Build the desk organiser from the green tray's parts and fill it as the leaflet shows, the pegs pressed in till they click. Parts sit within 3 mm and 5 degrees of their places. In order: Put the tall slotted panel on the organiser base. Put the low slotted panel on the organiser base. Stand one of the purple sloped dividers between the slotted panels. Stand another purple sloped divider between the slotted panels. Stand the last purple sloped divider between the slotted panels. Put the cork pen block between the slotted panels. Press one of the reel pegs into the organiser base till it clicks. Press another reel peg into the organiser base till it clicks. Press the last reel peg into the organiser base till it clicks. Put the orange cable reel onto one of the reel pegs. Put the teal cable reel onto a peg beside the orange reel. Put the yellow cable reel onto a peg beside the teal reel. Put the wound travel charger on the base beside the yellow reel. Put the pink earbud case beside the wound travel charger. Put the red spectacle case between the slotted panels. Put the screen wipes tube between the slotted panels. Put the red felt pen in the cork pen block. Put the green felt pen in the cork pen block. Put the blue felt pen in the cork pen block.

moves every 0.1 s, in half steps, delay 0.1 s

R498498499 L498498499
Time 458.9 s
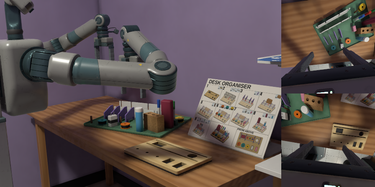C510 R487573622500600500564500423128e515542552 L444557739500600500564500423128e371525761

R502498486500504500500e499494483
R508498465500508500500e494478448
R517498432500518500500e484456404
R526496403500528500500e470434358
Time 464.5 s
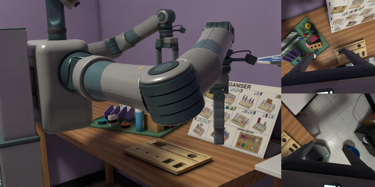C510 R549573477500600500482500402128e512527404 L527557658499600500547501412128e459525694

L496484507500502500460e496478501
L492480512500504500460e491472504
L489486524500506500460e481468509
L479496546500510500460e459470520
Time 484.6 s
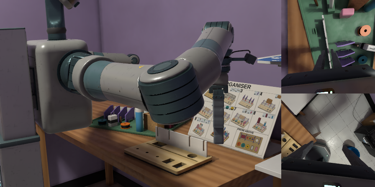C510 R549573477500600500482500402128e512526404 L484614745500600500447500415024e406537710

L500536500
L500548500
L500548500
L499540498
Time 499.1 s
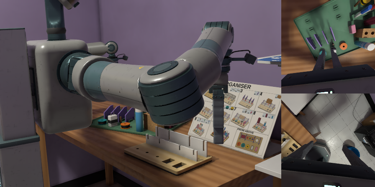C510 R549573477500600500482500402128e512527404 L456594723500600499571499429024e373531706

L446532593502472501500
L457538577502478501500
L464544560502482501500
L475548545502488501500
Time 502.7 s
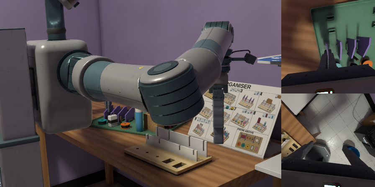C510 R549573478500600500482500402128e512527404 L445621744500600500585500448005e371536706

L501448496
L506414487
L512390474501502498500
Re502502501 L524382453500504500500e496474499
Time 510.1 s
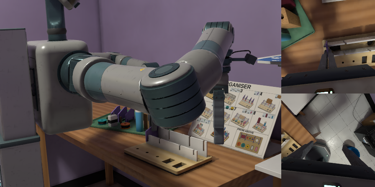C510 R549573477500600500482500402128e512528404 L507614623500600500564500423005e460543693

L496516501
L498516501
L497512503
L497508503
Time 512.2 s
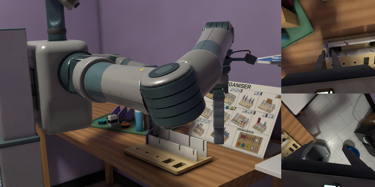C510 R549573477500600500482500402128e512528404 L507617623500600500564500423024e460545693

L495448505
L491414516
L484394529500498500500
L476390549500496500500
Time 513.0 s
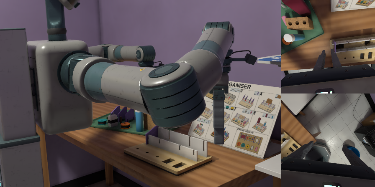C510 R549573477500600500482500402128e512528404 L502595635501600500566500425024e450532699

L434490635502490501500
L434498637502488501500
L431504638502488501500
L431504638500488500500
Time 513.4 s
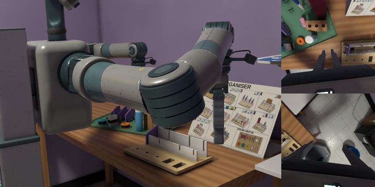C510 R549573477500600500482500402128e512528404 L493593655501600500570500429024e429530707

L431504640500488500500
L433504641500488500500
L431504638502488501500
L431506638502488501500e392498498
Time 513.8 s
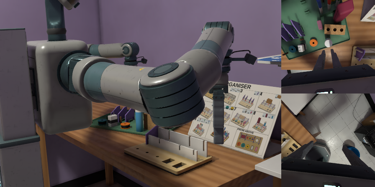C510 R549573477500600500482500402128e512528404 L483594676501600500575499433024e407531710

L431508638502486501500e402496493
L431508638502486501500
L433510639502488501500
L434512637502488501500
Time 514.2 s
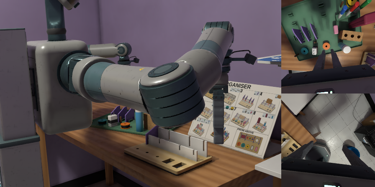C510 R549573477500600500482500402128e512528404 L474595697500600500579500439024e391531710

L434514637500490500500
L435516631500490500500
L437520626502490501500
L443522611502492501500
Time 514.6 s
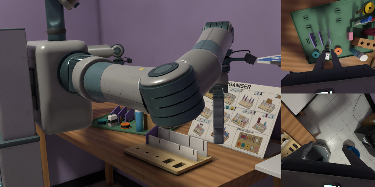C510 R549573477500600500482500402128e512528404 L464598718500600499582499443024e381532708

L451526598502492501500
L460528580
L469530564
L477534543
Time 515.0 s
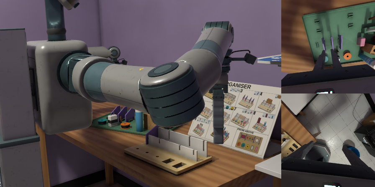C510 R549573478500600500482500402128e512528404 L458602733500600499584499446024e377533707

L484534529502498501500
L492532514
L494526507
L498516501
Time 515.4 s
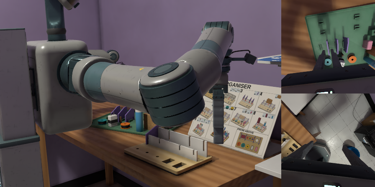C510 R549573478500600500482500402128e512528404 L455607738500600499585500447024e376534707

L498510499
hold
hold
hold
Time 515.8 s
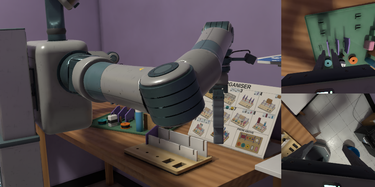C510 R549573478500600500482500402128e512528404 L455609738500600500585500447024e377534707

hold
hold
hold
L501498496
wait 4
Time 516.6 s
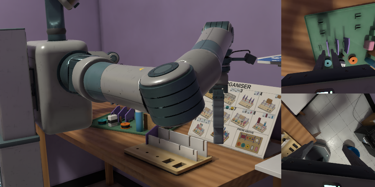C510 R549573478500600500482500402128e512528404 L455609738500600500585500447024e377534707

L501510498
L501524498
L501544498e506504502
L501558498e510504503
L499558498e510504503
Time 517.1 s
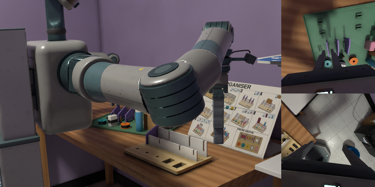C510 R549573477500600500482500402128e512528404 L456612738500600500585500447024e377535707

L499548498e508510500
L499532498e506506502
Le504504501
hold
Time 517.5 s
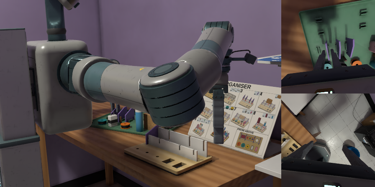C510 R549573478500600500482500402128e512527404 L456620737499600499585500447024e378536707

hold
hold
L498498499
L498498499501500498476
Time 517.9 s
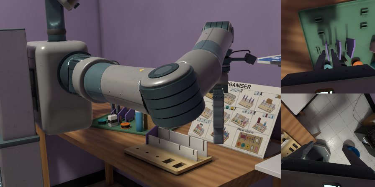C510 R549573477500600500482500402128e512528404 L456621737500600500585500447024e378536707

hold
hold
L501498498500500500500
L501494498
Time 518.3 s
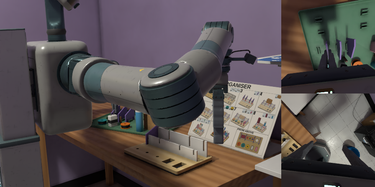C510 R549573478501600500482500402128e513528404 L456621738500600500585500447005e378536707

L501474498
L501450496
L506418487
L512394474
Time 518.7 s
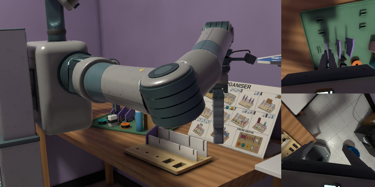C510 R549573478500600500482500402128e513528404 L456618737500600500585500447005e378535707

L522386452500502500500
L532386432500504500500
L542400410499506502500
L551412396499506502500
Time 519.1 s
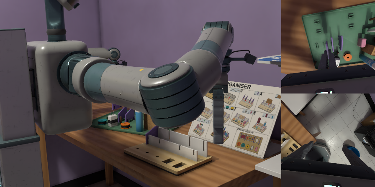C510 R549573477501600500482500402128e512528404 L459601730501600500584500446005e377533707

L558430385499508502500
L560442378498508499500
L563454373498508499500e559484511
L562462370498510499500
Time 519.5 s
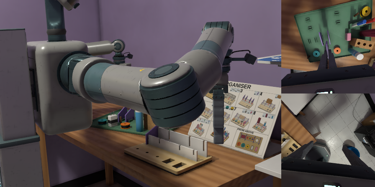C510 R549573477500600500482500402128e513528404 L468590713500600501582500443005e382531708

L565470369498510499500
L565476367498510499500
L565480367498510499500
L565484367498510499500
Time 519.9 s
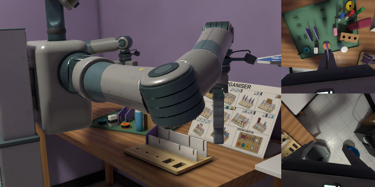C510 R549573477500600500482500402128e512528404 L478586693500600501579500439005e393529710

L566488365498512499500e612490501
L566492365498512499500e618486496
L566494365498512499500
L565496367498510499500
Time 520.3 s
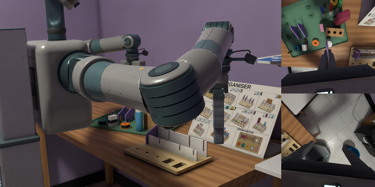C510 R549573477500600500482500402128e512527404 L488584673500600500575500434005e409527710

L565496367500510500500
L565498367500510500500
L565500367498510499500
L565504367498510499500e641492451
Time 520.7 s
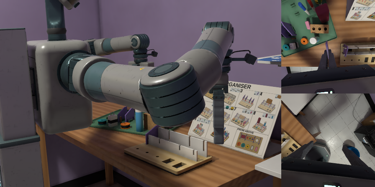C510 R549573477500600500482500402128e512527404 L498584653500600501572501430005e430526707

L565508367498510499500
L565510367498510499500
L561514372499510498500
L557520379499508498500
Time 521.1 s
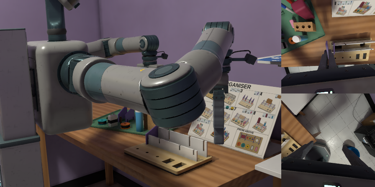C510 R549573477500600500482500402128e512528404 L508585632499600500568501427005e451525698

L549526393499508498500
L543530406
L537534423498504499500
L528538439500504500500
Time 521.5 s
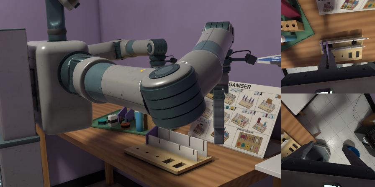C510 R549573477500600500482500402128e512528404 L516589616500600500565500424005e468526688

L520544458
L512546472
L506540485
L502530492
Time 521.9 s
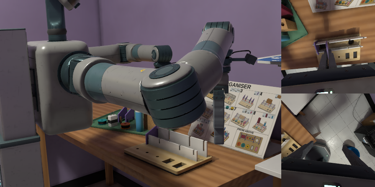C510 R549573477500600500482500402128e512528404 L519596609499600500564501423005e475530682

L499518498
L498512499
hold
hold
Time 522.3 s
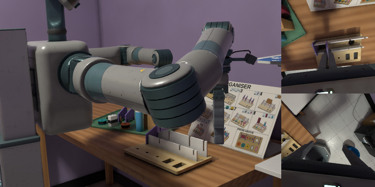C510 R549573477500600500482500402128e512528404 L519599608500600500564500423005e476533681

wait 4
L495500503
hold
hold
hold
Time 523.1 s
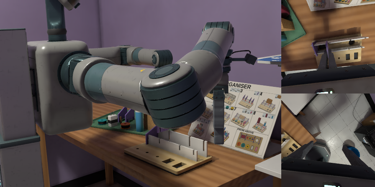C510 R549573477500600500482500402128e512528404 L519600609500600500564500423005e476534681

L498498501
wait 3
L499500498
L499504498
L499508498
L498512499
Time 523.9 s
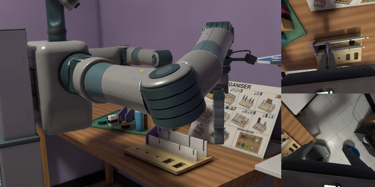C510 R549573477500600500482500402128e512528404 L519600608500600500564500423005e476534681

L498514499
L498514499
L498514501
L498514501
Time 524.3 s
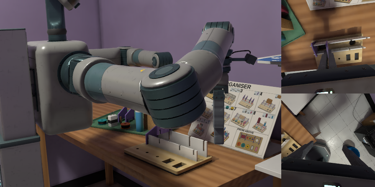C510 R549573477500600500482500402128e512528404 L519602608500600500564501423005e476535681

L498514501
L498514501
L498514499
L498514499e500506500
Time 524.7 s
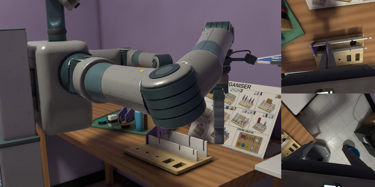C510 R549573477500600500482500402128e512528404 L519605608500600500564500423005e476537681

L498514499e500506500
L498514501e500502500
L498516501e501510498
L498514501e501512498
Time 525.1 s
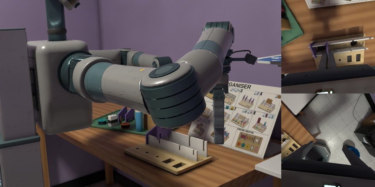C510 R549573477500600500482500402128e512528404 L519607608500600500564500423005e476538681

L498514501e501512498
L498514501e501512498
L496514499e501512498
L496516499e501512498
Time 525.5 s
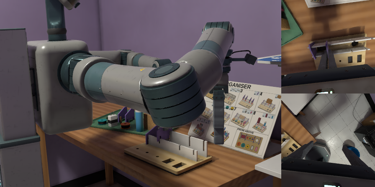C510 R549573477500600500482500402128e512528404 L519610608500600500564500423005e476539681

L496516499e501512498
L498516501e501510498
L498514501
L498514501
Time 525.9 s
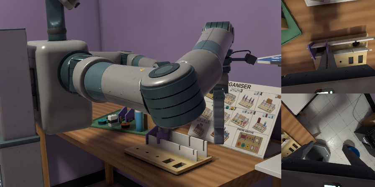C510 R549573477500600500482500402128e512528404 L519612608500600500564501423005e476541681

L498514501
L498514501
L498514501
L498514501
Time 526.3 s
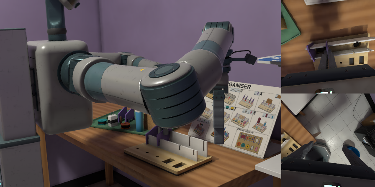C510 R549573477500600500482500402128e512528404 L519615608500600500564500423005e476542681

L498514501
L498512499
hold
hold
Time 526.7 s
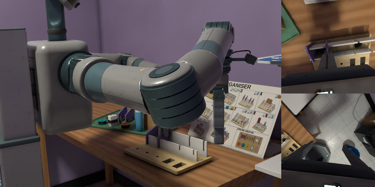C510 R549573477500600500482500402128e512528404 L519617608500600500564500423005e475544681

hold
L498500501
hold
hold
L498500501500500500519
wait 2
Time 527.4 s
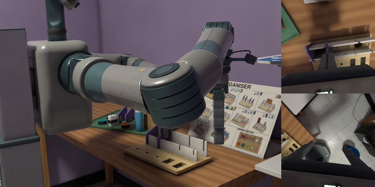C510 R549573477500600500482500402128e512528404 L519618608500600500564500423017e475544681

hold
L498484501
L498462501
L494432507
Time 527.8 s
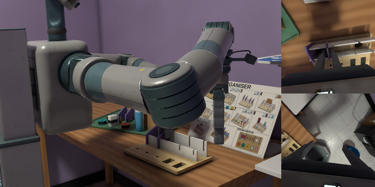C510 R549573477500600500482500402128e512528404 L519617608499600500564501423024e476544681

L491406518
L482392534
L474392555500498500500
L463408577500496500500e433440554
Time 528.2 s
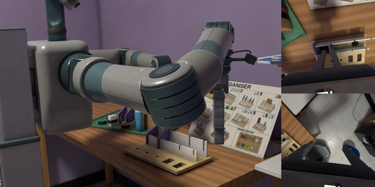C510 R549573477500600500482500402128e512528404 L518604611500600500564500423024e474537683

L453432599500492500500e410452566
L444458617500492500500
L439478628500490500500
L437492634500490500500
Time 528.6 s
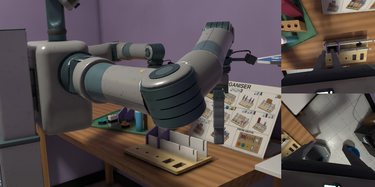C510 R549573477500600500482500402128e512528404 L512593626500600500567500426024e462529692

L436500636500490500500
L436502638500490500500
L436504638502488501500
L434504637502488501500
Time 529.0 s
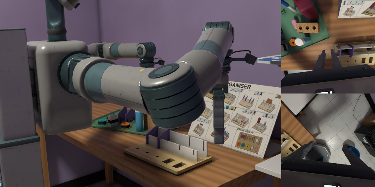C510 R549573477500600500482500402128e512528404 L503593647501600499571499429024e442530703

L434504637502488501500e373500528
L434504637502488501500
L436504638500488500500
L436506638500488500500
